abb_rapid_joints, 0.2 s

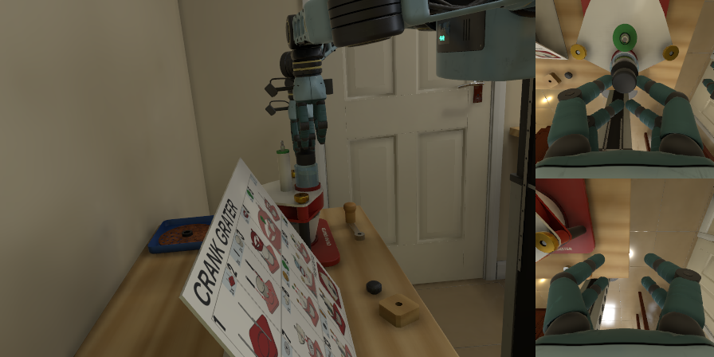R joints 97 67 -116 119 -97 72 -38, 403 -269 180, 0 0 -100, 0 -100 0, 51, tips 19 -34 131, 19 33 131, -19 33 131, -19 -33 131. L joints 84 7 -90 93 -96 90 -4, 398 -60 244, 0 0 -100, 0 -100 0, 26, tips 18 21 131, 19 -22 131, -19 -8 127, -19 9 127. Torso joints 809. Base. Camera 480 814 414, 2 -96 -27, -99 0 -10
T_ROB_R: MoveAbsJ [97.3,66.6,-116.3,118.6,-97.3,71.5,-37.6], vmax, fine, tool0;
T_ROB_R: g_MoveTo 50.7;
T_ROB_R: Set_thumb [18.6,-33.5,131.0];
T_ROB_R: Set_index [18.6,33.4,131.3];
T_ROB_R: Set_middle [-18.6,32.5,130.9];
T_ROB_R: Set_ring [-18.6,-32.8,130.8];
T_ROB_L: MoveAbsJ [84.1,7.3,-89.7,93.1,-96.0,89.8,-4.0], vmax, fine, tool0;
T_ROB_L: g_MoveTo 26.4;
T_ROB_L: Set_thumb [18.4,20.6,130.8];
T_ROB_L: Set_index [18.6,-22.0,131.2];
T_ROB_L: Set_middle [-18.6,-8.2,127.1];
T_ROB_L: Set_ring [-18.6,8.9,127.2];
Set_torso [808.7];
Set_base [0.0,0.0,0.0];

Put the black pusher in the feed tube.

T_ROB_R: g_MoveTo 51.0;
T_ROB_R: Set_thumb [18.6,-33.5,131.1];
T_ROB_R: Set_index [18.6,33.5,131.3];
T_ROB_R: Set_middle [-18.6,32.5,130.8];
T_ROB_R: Set_ring [-18.6,-33.1,130.8];
T_ROB_L: MoveAbsJ [83.2,7.2,-90.6,92.8,-97.0,88.8,-4.1], vmax, fine, tool0;
T_ROB_L: g_MoveTo 11.7;
T_ROB_L: Set_thumb [18.4,11.6,128.8];
T_ROB_L: Set_index [18.6,-6.8,126.1];
T_ROB_L: Set_ring [-18.6,8.6,127.1];
Set_base [-0.1,-0.1,0.0];
